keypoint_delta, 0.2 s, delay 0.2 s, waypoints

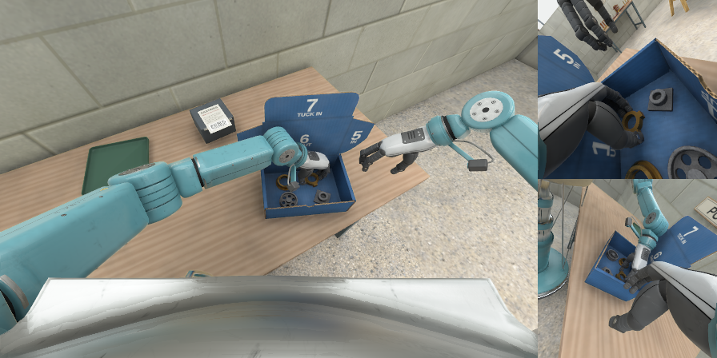R 294 472 305, -2 100 0, -98 -2 17, 60, tips 15 10 124, 21 84 126, 4 85 125. L 133 575 334, 3 100 1, -93 3 -37, 43, tips 16 -18 124, 22 -75 125, 4 -76 125. Base. Head 0 60. Camera 595, 0 87 50, 100 0 0

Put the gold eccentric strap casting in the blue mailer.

R500499500505501499497501501t500500500i500500499m500500500 L500500500495500499504499502t500500500i501499500m500499500 B500500500 E499500
